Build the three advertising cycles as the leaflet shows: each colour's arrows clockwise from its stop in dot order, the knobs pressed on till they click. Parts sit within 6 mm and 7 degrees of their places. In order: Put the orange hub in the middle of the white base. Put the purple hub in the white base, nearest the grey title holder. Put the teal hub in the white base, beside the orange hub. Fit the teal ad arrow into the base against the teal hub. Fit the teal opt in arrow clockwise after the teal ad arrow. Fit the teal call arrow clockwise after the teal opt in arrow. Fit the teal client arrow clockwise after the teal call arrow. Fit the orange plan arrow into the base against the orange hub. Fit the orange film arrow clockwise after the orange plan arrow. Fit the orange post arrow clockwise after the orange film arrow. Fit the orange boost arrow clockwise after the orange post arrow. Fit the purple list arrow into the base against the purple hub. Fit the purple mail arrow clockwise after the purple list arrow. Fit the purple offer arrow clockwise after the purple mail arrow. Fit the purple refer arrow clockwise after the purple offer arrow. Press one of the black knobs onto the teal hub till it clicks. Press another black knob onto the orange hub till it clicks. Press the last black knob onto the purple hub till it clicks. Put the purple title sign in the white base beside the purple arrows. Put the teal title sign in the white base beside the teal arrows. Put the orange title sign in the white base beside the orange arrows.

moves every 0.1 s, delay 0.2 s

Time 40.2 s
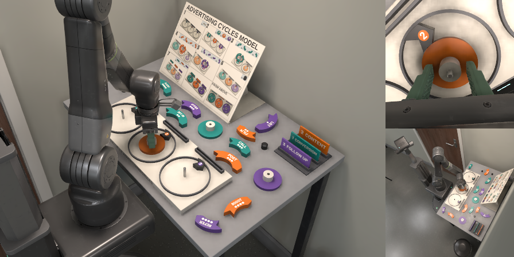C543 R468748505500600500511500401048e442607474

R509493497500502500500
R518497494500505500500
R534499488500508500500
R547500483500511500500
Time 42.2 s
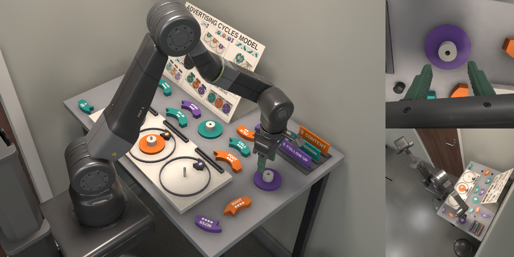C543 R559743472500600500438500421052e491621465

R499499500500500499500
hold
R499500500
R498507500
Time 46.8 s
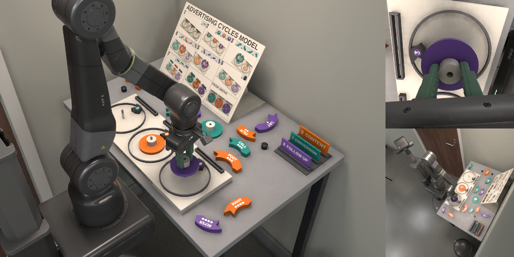C543 R496738471500600500437500422030e447603453

hold
R500502500
R500503499
R500506499
R500510500
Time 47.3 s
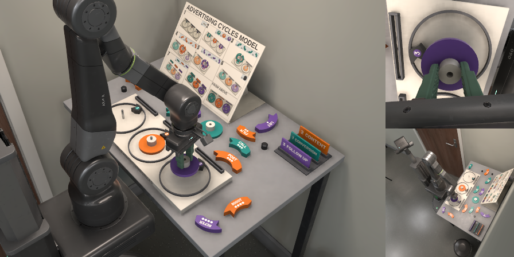C543 R496739471500600500437500422030e447603453

R499514500
R499517500
R500517500
R500516500
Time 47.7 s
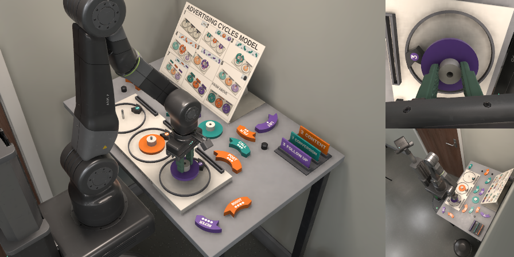C543 R496744471500600500437500422030e451604457

R500512500
R500507500
R499503500
hold
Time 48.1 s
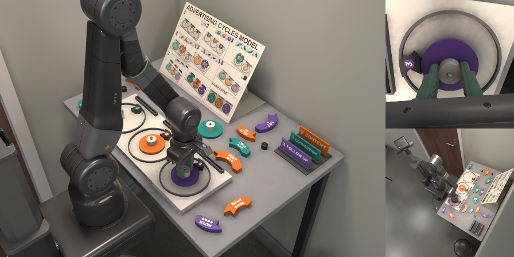C543 R496750471500600500437500422030e459607462

hold
R500500500500500500518
hold
hold
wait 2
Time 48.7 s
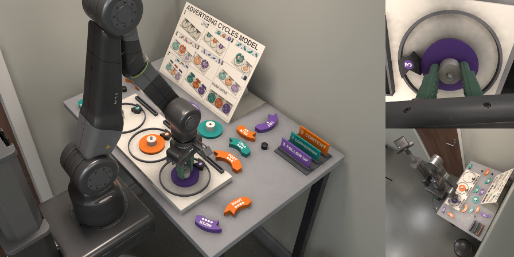C543 R496750471500600500437500422030e459607463

hold
R499495499
R499485499
R499479500
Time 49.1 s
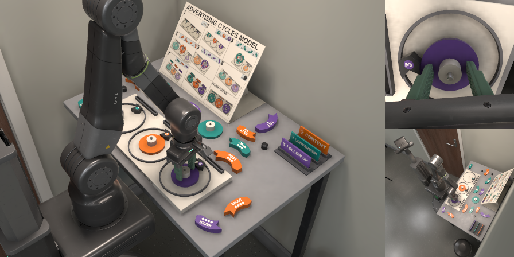C543 R496750471500600500437500422048e459607463

R500479500
R502485505500500501504
R505493513
R510498527500500500500
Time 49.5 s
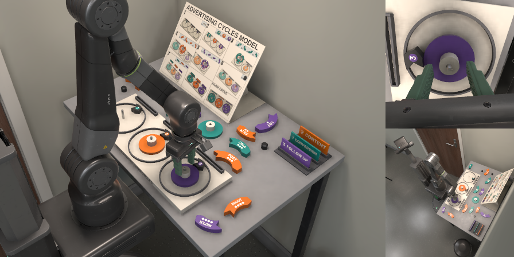C543 R496743471500600500437500422048e452604457

R516500543
R519500554
R520500559
R521500560
